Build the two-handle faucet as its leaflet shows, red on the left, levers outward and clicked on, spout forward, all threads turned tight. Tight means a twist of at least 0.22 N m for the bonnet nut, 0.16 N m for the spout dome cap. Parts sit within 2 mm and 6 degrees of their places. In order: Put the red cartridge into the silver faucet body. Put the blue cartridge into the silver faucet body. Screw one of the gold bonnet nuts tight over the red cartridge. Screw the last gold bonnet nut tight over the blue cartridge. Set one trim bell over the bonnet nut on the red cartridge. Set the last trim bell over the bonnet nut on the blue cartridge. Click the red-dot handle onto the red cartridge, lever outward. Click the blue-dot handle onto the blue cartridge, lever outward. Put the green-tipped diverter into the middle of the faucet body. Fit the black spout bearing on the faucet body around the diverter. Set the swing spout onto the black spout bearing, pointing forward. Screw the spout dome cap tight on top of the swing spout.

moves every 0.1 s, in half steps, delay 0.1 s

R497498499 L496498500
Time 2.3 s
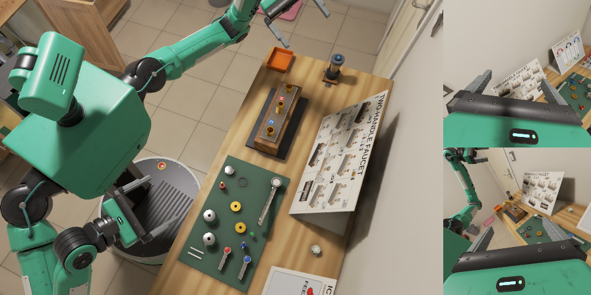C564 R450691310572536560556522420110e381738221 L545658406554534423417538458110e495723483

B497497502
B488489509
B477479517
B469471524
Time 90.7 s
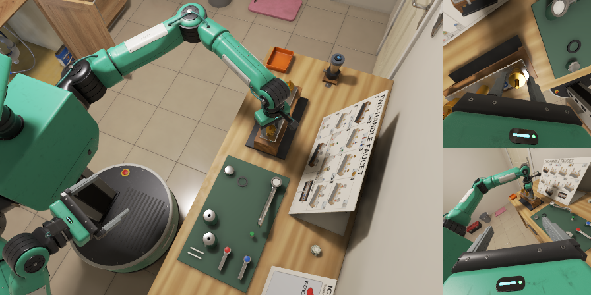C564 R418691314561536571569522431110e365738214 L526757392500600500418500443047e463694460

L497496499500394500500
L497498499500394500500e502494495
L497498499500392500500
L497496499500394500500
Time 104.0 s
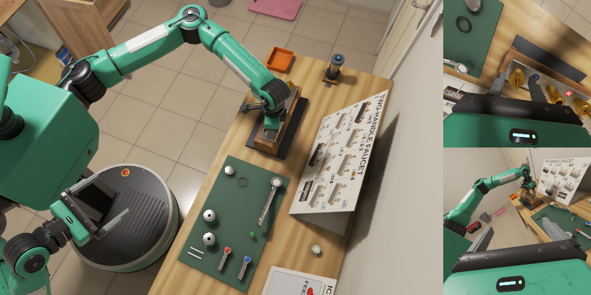C564 R418691314561536571569522431110e365738214 L526758392499600500511500599051e463695460

L497486499
L497468499500500500515
L496444497500498500500
L492424493500496500500
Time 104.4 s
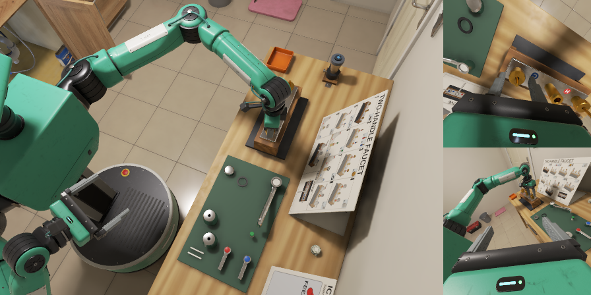C564 R418691314561536571569522431110e365738214 L526755392499600500512500599055e463694460

L480428479500486504500
L466452462500474509500
L457480450501466511500
L455504447499464512500
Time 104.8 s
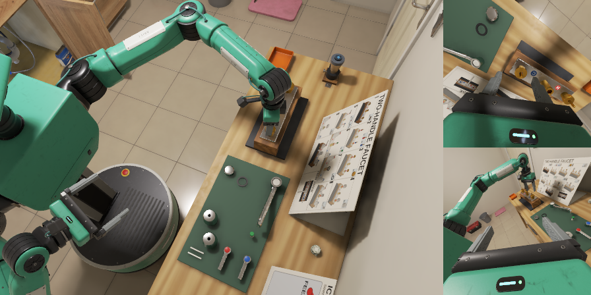C564 R418691314561536571569522431110e365738214 L522741388496600499501501600066e463689458

L455516447498464513500
L454520450497464511500
L456522449497464511500e508502482
L455520447494464510500
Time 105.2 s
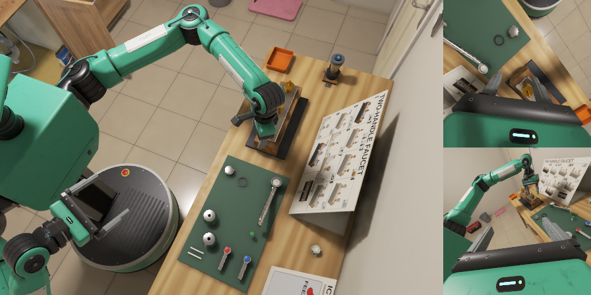C564 R418691314561536571569522431110e365738214 L513744376488599497473500596066e465690454

L457520446494464510500
L457520446494464510500
L457520446494466510500
L457520446493466508500
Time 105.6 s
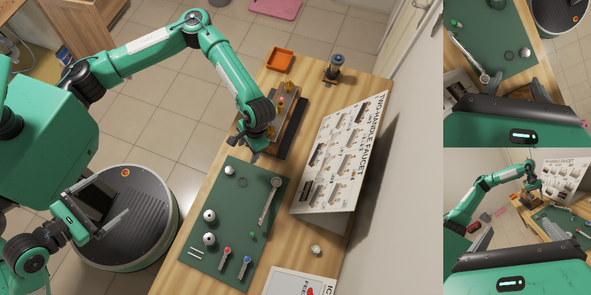C564 R418691314561536571569522431110e365738214 L503749364483598489447500585066e467692451

L457520446492464507500
L458522448490464507500
L460520447490464507500e504506491
L459520445490464507500
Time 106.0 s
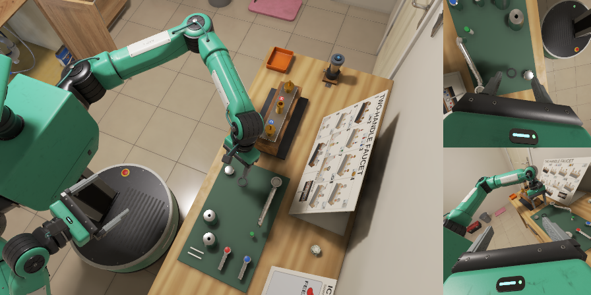C564 R418691314561536571569522431110e365738214 L494754352481596479426501568066e468695449

L459520445490464507500
L459520445489464506500
L461520446488464504500
L462518448488464504500
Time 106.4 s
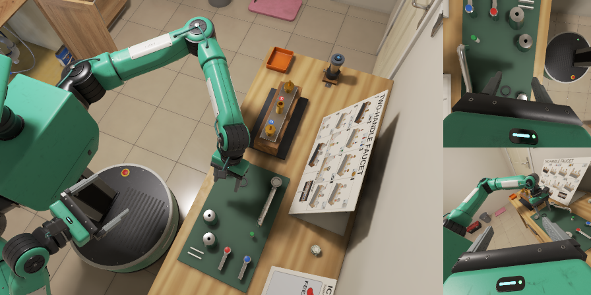C564 R418691314561536571569522431110e365738214 L485759340484593467410500545066e469696446

L461520446488464504500
L462520448488464502500
L463520449489466501500e509502475
L469516455491470500500e510496467
